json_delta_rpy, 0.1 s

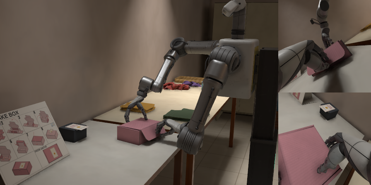R 609 -45 871, -35 12 -93, 87 40 -28, 92, tips 10 0 135, 25 109 134, 7 106 136, -11 107 131. L 440 6 830, 72 -8 -69, -69 7 -72, 9, tips 17 -38 134, 25 -63 136, 6 -63 136, -11 -64 131. Base. Camera -173 1750 1429, 39 -90 -19, -92 -40 2

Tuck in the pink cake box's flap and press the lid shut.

{"right": {"position": {"x": 0.7, "y": 0.4, "z": -0.5}, "rotation": {"roll": 0.3, "pitch": 0.1, "yaw": -0.3}, "grip": 0.90, "thumb": {"thumb_x": 0.8, "thumb_y": -1.0, "thumb_z": 0.1}, "index": {"index_x": -0.3, "index_y": -1.8, "index_z": 1.3}}, "left": {"position": {"x": -2.7, "y": 0.3, "z": 6.2}, "rotation": {"roll": -0.4, "pitch": -1.7, "yaw": 0.0}, "grip": 0.10}}
